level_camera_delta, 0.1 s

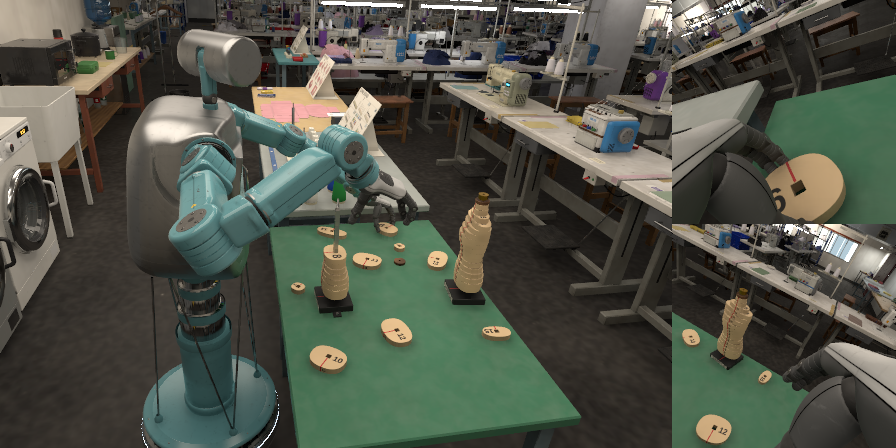R 111 444 898, -6 95 30, 98 0 20, 96, tips 15 -11 123, 21 103 125, 4 104 125. L 224 845 1637, 20 95 -22, -74 0 -68, 61, tips 15 -11 124, 21 -88 126, 4 -87 125. Base. Camera 866, 2 46 89, 100 -4 0

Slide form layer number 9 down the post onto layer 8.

R500500500t500499500i500501500m500500500 L499470499500506500485t502468493i499523498m500514498
